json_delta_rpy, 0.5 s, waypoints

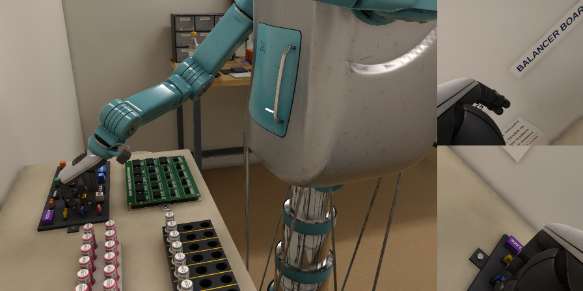R 517 -94 30, -1 0 -100, 100 -1 -1, 0, tips 15 39 124, 16 55 126, 6 43 73. L 517 -36 506, 0 0 -100, -100 0 0, 96, tips 15 12 123, 21 -106 124, 4 -106 125. Base. Camera 397 654 476, -23 -89 -39, -97 25 0

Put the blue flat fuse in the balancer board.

{"right": {"position": {"x": 0.2, "y": 0.0, "z": 7.3}, "thumb": {"thumb_x": 0.9, "thumb_y": 8.4, "thumb_z": -3.1}, "index": {"index_x": 1.8, "index_y": -9.5, "index_z": -3.2}, "middle": {"middle_x": 0.0, "middle_y": 0.1, "middle_z": -5.8}}, "left": {"position": {"x": -0.2, "y": -0.2, "z": 0.3}, "rotation": {"roll": 0.0, "pitch": -0.1, "yaw": 0.0}}}
